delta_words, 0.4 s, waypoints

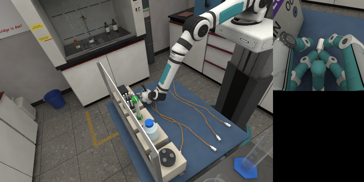R -93 759 780, -51 60 62, 76 65 0, 23, tips 0 -28 146, 27 -9 147, 5 7 147, 12 -17 93, -7 -3 147. Base. Camera 775, -12 66 75, 98 18 0

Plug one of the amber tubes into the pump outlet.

R right 4 up 21 away 2 close 15t500500500i500500500m493494495r500500500l506504496 B500500500
